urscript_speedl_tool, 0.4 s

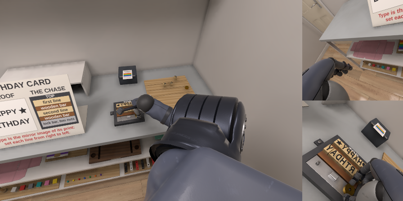R -73 620 454, -1 100 -1, -35 0 94, 10, tips 17 30 124, 16 65 126, 6 45 64, -10 42 57, -22 42 52. L -599 556 2, 0 100 0, 87 0 -49, 96, tips 15 12 123, 21 -106 124, 4 -106 125, -13 -107 122, -28 -104 102. Base. Head -60 48. Camera 655, 0 75 67, 100 0 0

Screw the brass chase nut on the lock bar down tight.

speedl(in_tool([0.000, -0.001, 0.000, -0.01, 0.01, 0.46]), a=5) # right
rq_move(255) # right
set_thumb([-0.002, 0.000, -0.001]) # right
set_index([-0.002, 0.003, 0.000]) # right
set_middle([0.000, 0.000, 0.000]) # right
set_ring([0.000, 0.000, 0.000]) # right
set_little([0.000, 0.000, 0.000]) # right
speedl(in_tool([0.000, 0.000, 0.000, 0.00, 0.00, 0.00]), a=5) # left
rq_move(0) # left
set_thumb([0.000, 0.000, 0.000]) # left
set_index([0.000, 0.000, 0.000]) # left
set_middle([0.000, 0.000, 0.000]) # left
set_ring([0.000, 0.000, 0.000]) # left
set_little([0.000, 0.000, 0.000]) # left
set_base([0.000, 0.000, 0.000])
set_head([0.00, 0.00])
